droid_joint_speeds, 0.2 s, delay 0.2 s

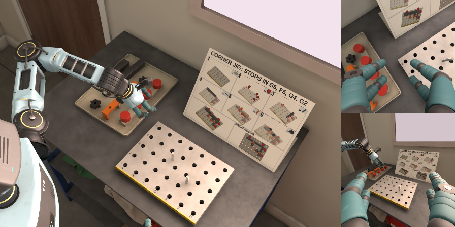R joints 22 36 7 125 -77 72 -117, 439 -129 321, 31 94 -15, 95 -32 -2, 112, tips 19 -66 131, 19 66 131, -19 66 131, -19 -66 131. L joints 66 97 -56 135 -107 80 -41, 426 380 178, 48 18 -86, 18 -98 -10, 44, tips 19 30 131, 19 -30 131, -19 -30 131, -19 30 131. Torso joints 678. Base. Camera 382 -401 1192, 10 58 -81, 99 -16 0

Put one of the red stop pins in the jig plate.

[-0.02, -0.01, 0.00, 0.00, 0.00, 0.00, -0.02, 0.00, 0.000, 0.000, 0.000, 0.000, 0.000, 0.000, 0.000, 0.000, 0.000, 0.000, 0.000, 0.000, 0.65, 0.30, -0.87, -0.03, 0.08, 0.10, 0.16, 0.60, 0.000, 0.000, 0.000, 0.000, 0.000, 0.000, 0.000, 0.000, 0.000, 0.000, 0.000, 0.000, 0.007, 0.000, 0.000, 0.00]
